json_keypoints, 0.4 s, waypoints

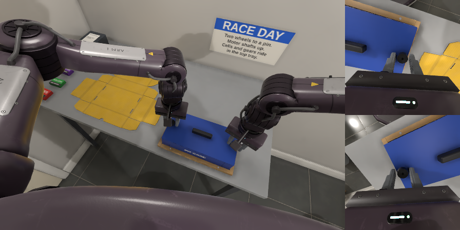R 380 -198 88, 0 0 -100, 54 84 0, 34. L 448 50 88, 0 0 -100, 10 100 0, 33. Base. Head 7 57. Camera 125 7 644, 54 7 -84, 12 -99 0
{"right": {"points": [379.4, -197.8, 207.9, 365.1, -220.4, 87.8, 394.2, -174.6, 88.0]}, "left": {"points": [447.4, 49.8, 207.8, 450.1, 76.6, 87.8, 444.9, 23.5, 87.7]}, "base": [0.0, 0.0, 0.000], "head": [0.121, 0.994]}

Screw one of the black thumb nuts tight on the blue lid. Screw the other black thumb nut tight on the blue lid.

{"right": {"points": [379.9, -197.2, 208.3, 365.3, -207.8, 88.3, 394.2, -187.6, 88.2]}, "left": {"points": [446.9, 50.0, 207.3, 455.3, 65.7, 87.3, 438.4, 34.8, 87.3]}, "base": [0.2, 0.2, 0.000]}
